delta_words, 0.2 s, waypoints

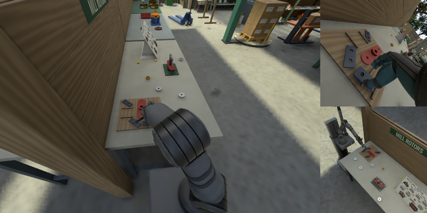R -84 605 434, 0 100 0, -27 0 96, 45, tips 13 11 104, 18 68 105, 4 68 105. Base. Head -6 49. Camera 670, 0 75 66, 100 0 0

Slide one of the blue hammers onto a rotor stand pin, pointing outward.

R left 1 down 8 tipaway 0t499500500i500500500m500500500 B500500500 E499500
